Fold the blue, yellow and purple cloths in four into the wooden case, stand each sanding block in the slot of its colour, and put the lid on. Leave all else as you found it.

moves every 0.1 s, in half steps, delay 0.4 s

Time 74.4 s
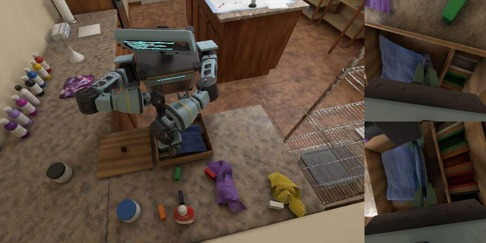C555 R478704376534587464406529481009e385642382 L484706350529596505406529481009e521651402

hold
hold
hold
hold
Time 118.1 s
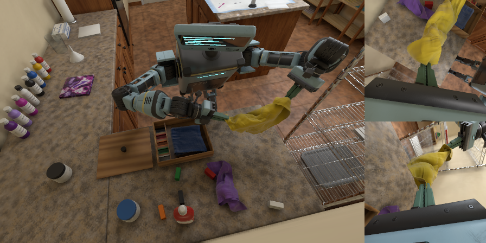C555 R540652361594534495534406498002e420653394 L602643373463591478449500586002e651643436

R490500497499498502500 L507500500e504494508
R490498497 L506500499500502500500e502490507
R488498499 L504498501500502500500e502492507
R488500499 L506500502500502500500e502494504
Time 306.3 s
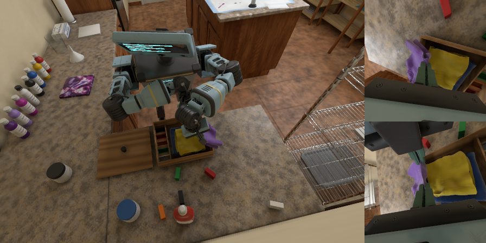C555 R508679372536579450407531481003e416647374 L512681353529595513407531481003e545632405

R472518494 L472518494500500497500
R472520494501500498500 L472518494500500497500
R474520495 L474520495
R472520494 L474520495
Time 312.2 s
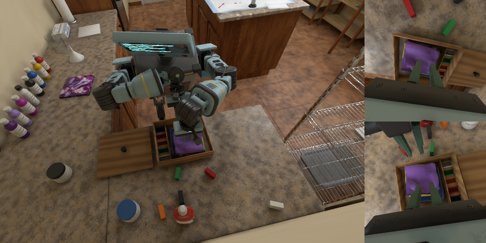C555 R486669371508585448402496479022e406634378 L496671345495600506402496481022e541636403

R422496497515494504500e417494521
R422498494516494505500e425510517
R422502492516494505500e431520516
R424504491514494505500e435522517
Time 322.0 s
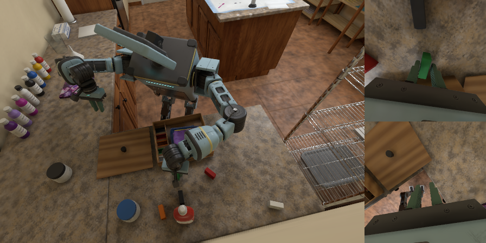C555 R384669390494598484401497515022e332643447 L483707317500600501401500515028e546655360

L500500500500500500496
hold
L500500500500500500496
hold
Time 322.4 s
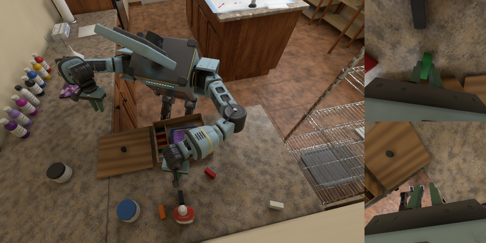C555 R384669390494598484401497515022e332643447 L483707317500600501401500515020e546655360

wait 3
L500486500500502500500
L499472502500504500500
L499456502497508500500
L499444502497512500500
L498440503500514500500
L495444506500514500500e492472504
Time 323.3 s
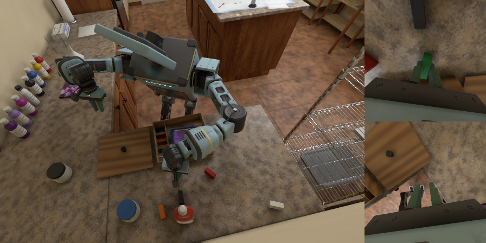C555 R384669390494598484401497515022e332643447 L483706317500600501401500515019e546654360

L489456514500520500500e494472505
L487470520500526500500e493482502
L485484524500530500500
L484490525500532500500
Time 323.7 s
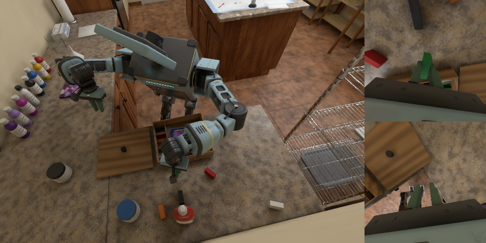C555 R384669390494598484401497515022e332643447 L483695318500600500403500524019e546650361

L481496529500534500500
L480500530500534500500
L480500530500534500500
L480498530500534500500
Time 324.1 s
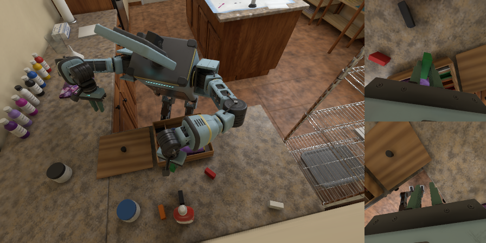C555 R384669390494598484401497515022e332643447 L480687322500600500409500541019e545646362

L480498530500534500500
L480498530501534498500
L479498532501534498500e493496500
L479500532500534500500e494492501
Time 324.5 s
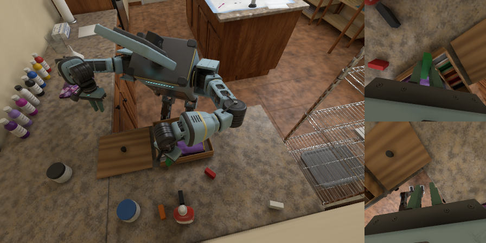C555 R384669390494598484401497515022e332643447 L475687329500600499425500566019e544646361

L482500531500534500500
L482502531502534501500
L481506539502534501500
L482512544500532500500
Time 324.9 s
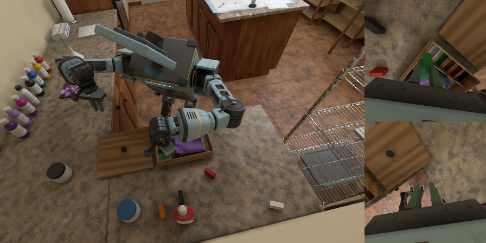C555 R384669390494598484401497515022e332643447 L471686336500600500445501584019e542645361

L485524541500526500500
L490536530500518500500
L494538515500510500500
L499532504
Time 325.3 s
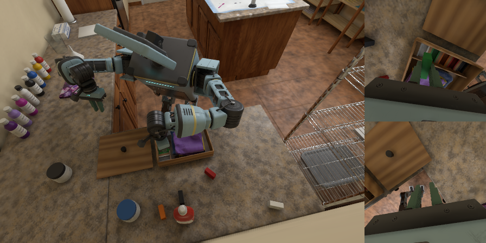C555 R384669390494598484401497515022e332643447 L467687343500600500466500594019e541646361

L500516500
L500504500
hold
hold
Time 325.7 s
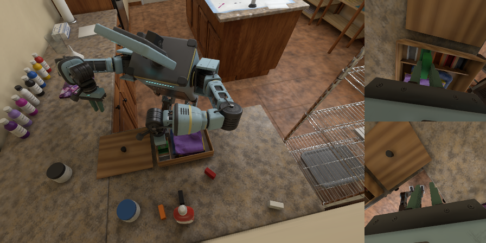C555 R384669390494598484401497515022e332643447 L464694350500600499480500598019e540649360

L498500499
L495502496
L494506495
L495508496
L497510498
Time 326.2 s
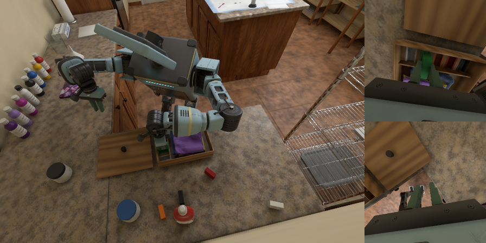C555 R384669390494598484401497515022e332643447 L464696350500600500480500598019e540650360

L500510500e500500500
L500512500e502496501
L500510500e504500501
L500512500
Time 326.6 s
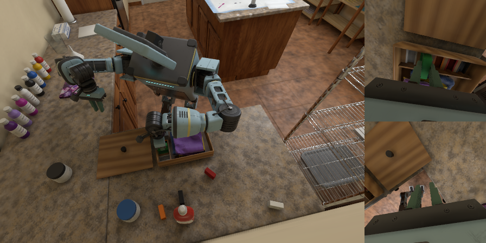C555 R384669390494598484401497515022e332643447 L463697349500600500480500598019e539651359

L500512500
L500510500
L500510500
L500512500
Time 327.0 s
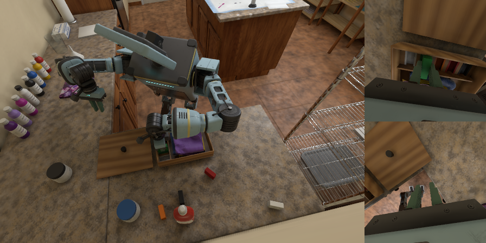C555 R384669390494598484401497515022e332643447 L463700349500600499480500598019e539651359

L500512500
L500512500
L500512500
L500510500
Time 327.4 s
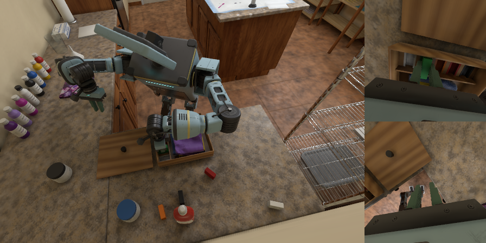C555 R384669390494598484401497515022e332643447 L463702349500600499480501598019e539652359

L500510500
hold
L500500500
hold
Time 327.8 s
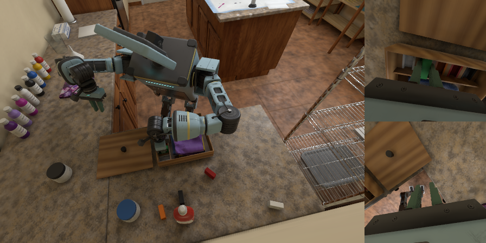C555 R384669390494598484401497515022e332643447 L463705349500600500480500598019e539654359

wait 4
L500500500500500500510
L500500500500500500508
hold
hold
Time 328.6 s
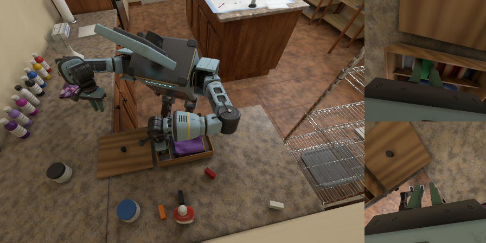C555 R384669390494598484401497515022e332643447 L463705349500600499480501598019e539654359

hold
hold
L500484500
L500466500
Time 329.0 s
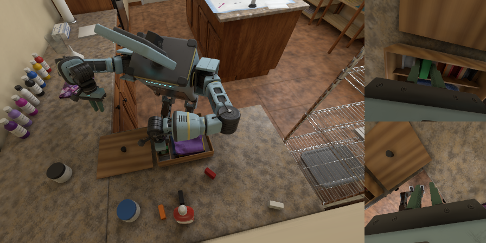C555 R384669390494598484401497515022e332643447 L463706349500600499480501598027e539654359

L500460500
L502460501
L500460500
L500464500
L500480500
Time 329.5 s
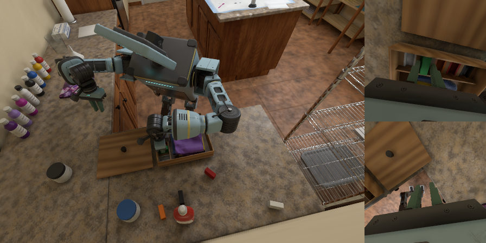C555 R384669390494598484401497515022e332643447 L463701349500600499480501598027e539653359

hold
L500500500
hold
L501498498500498500513
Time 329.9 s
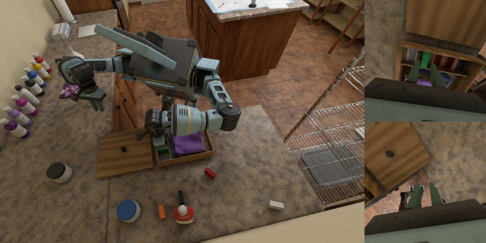C555 R384669390494598484401497515022e332643447 L463693349500600500480500598027e539649360

L505494496500492500500
L513490492500484500500
L521484488500474500500
L525480486500468500500e517484507
L526478485501464498500e520480510
L527480483501464498500e523486509
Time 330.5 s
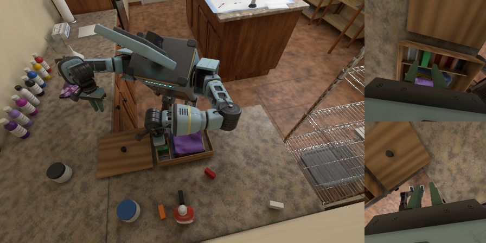C555 R384669390494598484401497515022e332643447 L464692348500600500478500597040e539649360

L530482483500464500500e524494508
L530484483500464500500
L530488483500464500500
L531492485500464500500
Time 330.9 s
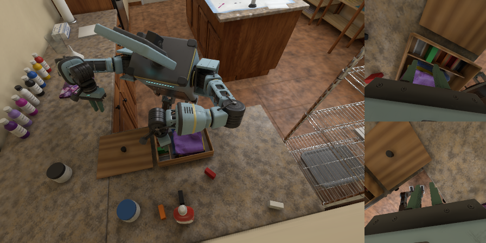C555 R384669390494598484401497515022e332643447 L469688346500600500456500590040e543646361

L532496484500464500500
L533498482500466500500
L533498482500464500500
L533498482500464500500
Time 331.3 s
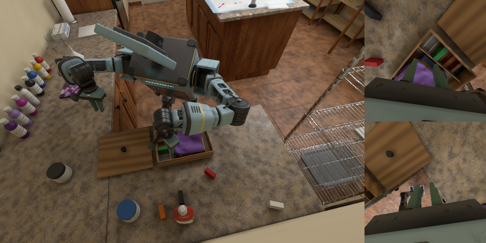C555 R384669390494598484401497515022e332643447 L476684342500600500433500574040e548645363

L533500482500464497500e522494511
L535500483500464497500
L535500483500464500500
L533500482499466502500
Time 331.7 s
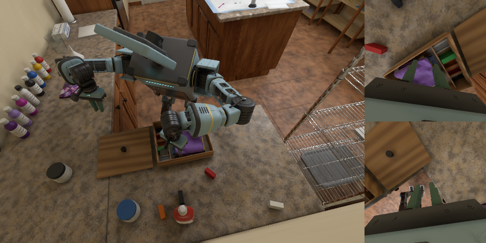C555 R384669390494598484401497515022e332643447 L483684338500600500415500553040e553645365

L533500482500464500500
L533500482500464500500
L533500482500464500500
L535500483500464500500
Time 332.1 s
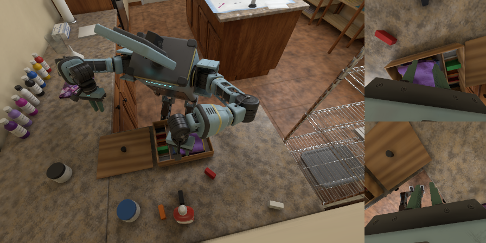C555 R383669390494598484401497515022e332643447 L491683334500600500404500527040e558645367

L535500483500464500500
L533500482498466499500e514494511
L533500482500466497500
L532500484500464500500
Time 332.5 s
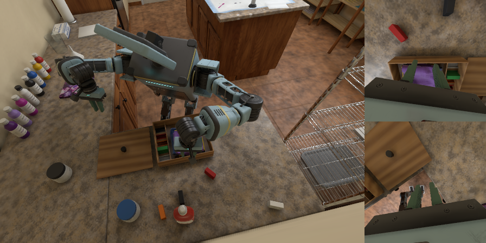C555 R384669390494598484401497515022e332643447 L498684330500600500400500500040e562646369

L532502484500464500500
L533506482500464500500
L534514481500464500500
L537522480500464500500
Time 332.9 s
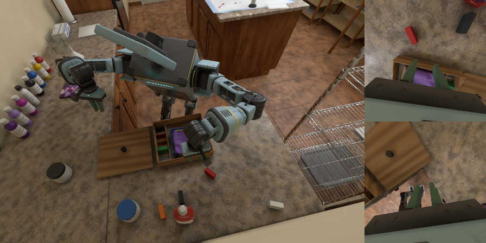C555 R384669390494598484401497515022e332643447 L506684327500600500404500473040e566646371

L538532479500464500500
L537540477500466500500
L530538483500472500500
L521528488498480499500
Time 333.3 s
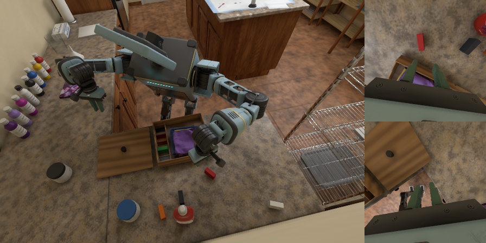C555 R384669390494598484401497515022e332643447 L513685323500600500415500447040e569647372

L510514493498490499500
hold
hold
hold
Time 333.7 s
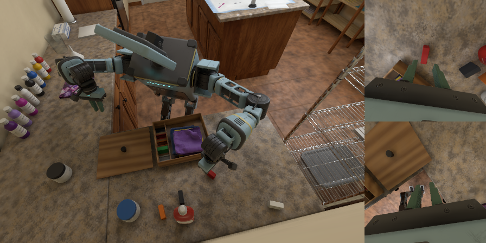C555 R384669390494598484401497515022e332643447 L521693318500600501431500427040e572651373

L500508503
L500518503e503498502
L500528500
L500532500
L499538502502502501500
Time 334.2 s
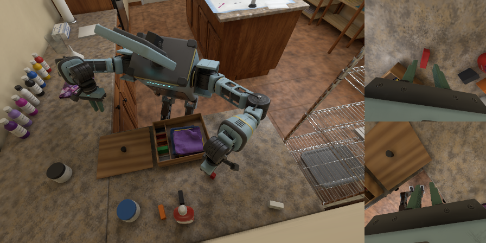C555 R384669390494598484401497515022e332643447 L522695317500600500435500424040e573652374

L499534502
L499528502
L500520500
hold
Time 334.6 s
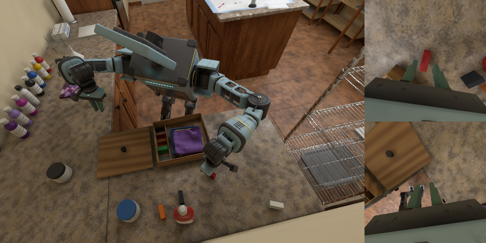C555 R384669390494598484401497515022e332643447 L523701318500600500435500424040e574654374

L500504500
L500500500
hold
hold
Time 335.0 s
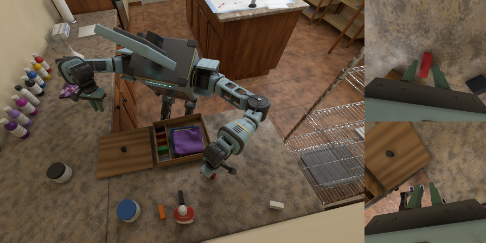C555 R384669390494598484401497515022e332643447 L522707318500600501434500425040e574656374

hold
L500500500500500500496
hold
L500500500500500500496
hold
L500500500500500500496
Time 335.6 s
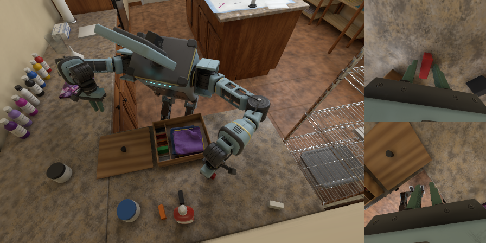C555 R384669390494598484401497515022e332643447 L522707318500600500434500425040e575656374

hold
L500500500500500500496
hold
L500500500500500500496
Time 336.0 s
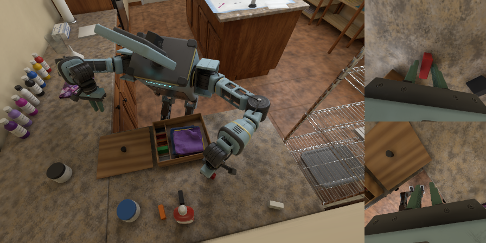C555 R384669390494598484401497515022e332643447 L522707318500600500434500425033e575656374

hold
L500500500500500500496
hold
L500500500500500500496
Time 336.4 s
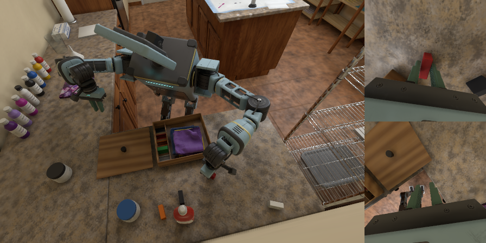C555 R384669390494598484401497515022e332643447 L522707318500600500434500425025e575656374

hold
hold
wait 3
L500480500
L500458500
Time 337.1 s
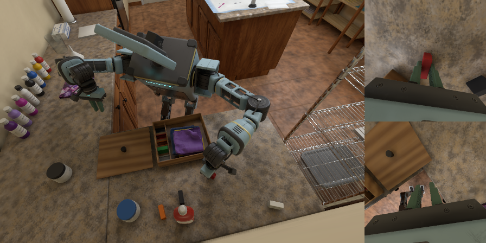C555 R384669390494598484401497515022e332643447 L522707318500600500434500425019e575656374

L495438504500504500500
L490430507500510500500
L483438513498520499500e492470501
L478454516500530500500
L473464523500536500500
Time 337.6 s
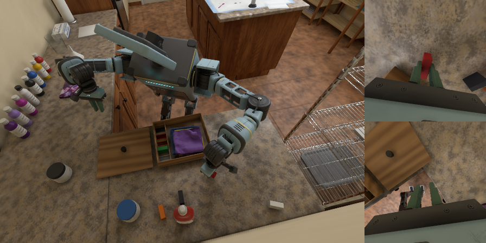C555 R384669390494598484401497515022e332643447 L522701318500600500434500425019e574654374

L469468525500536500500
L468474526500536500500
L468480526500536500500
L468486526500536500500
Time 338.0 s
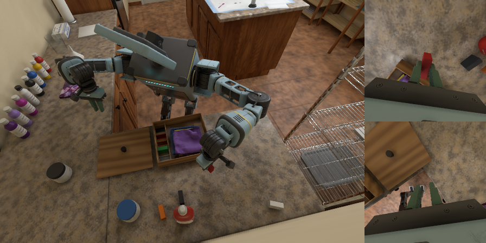C555 R384669390494598484401497515022e332643447 L517688322500600500419500441020e572648374

L465490527502536501500
L466496529503536500500
L465500531500536500500e491494496
L463500530500534500500e488488496
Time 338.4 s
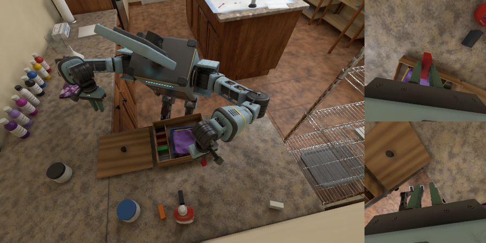C555 R384669390494598484401497515022e332643447 L510683328500600499406500466019e570647373

L463498530500536500500
L466500529500536500500
L466500529502536501500
L463500530502536501500
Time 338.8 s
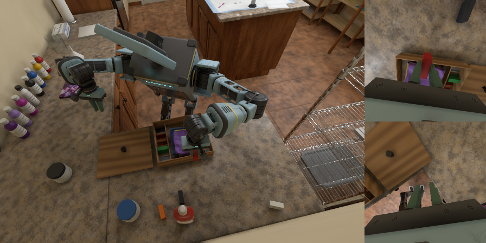C555 R384669390494598484401497515022e332643447 L503682333500600500401500490019e568646372

L463500530500536500500
L463500530500536500500
L466500529500534500500
L466500529500536500500
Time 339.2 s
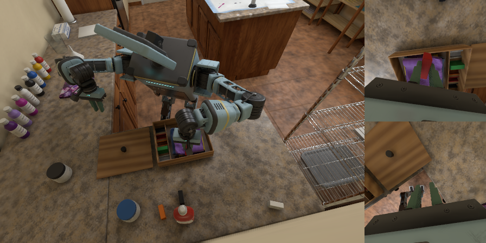C555 R384669390494598484401497515022e332643447 L495682340500600500402500517019e564645370

L466502529502536501500e479494492
L465504531502536501500e476492492
L463504533500536500500
L464506535500536500500
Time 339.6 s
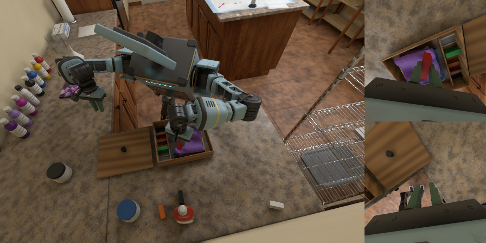C555 R384669390494598484401497515022e332643447 L487682346500600500410500544019e560644368

L465508534500536500500
L465508534500534500500
L465510534500534500500
L464510535502536501500
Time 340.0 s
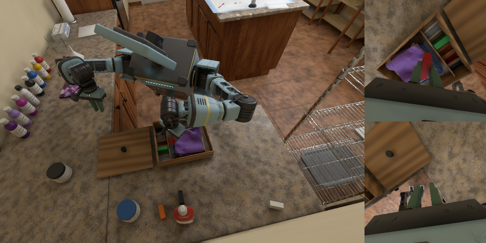C555 R384669390494598484401497515022e332643447 L479683354500600500426500567019e554643366

L464510535502536501500e466496492
L465508534500536500500
L465510534499536502500
L469520529499532502500
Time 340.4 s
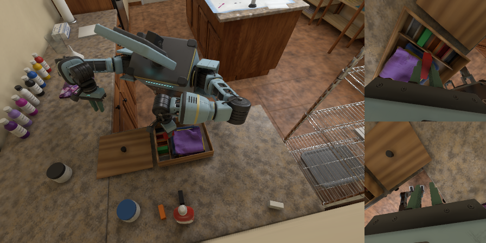C555 R384669390494598484401497515022e332643447 L470685362500600500450500587019e546644363

L475532524500526500500
L485540514500514500500
L495540504500504500500
L500526503
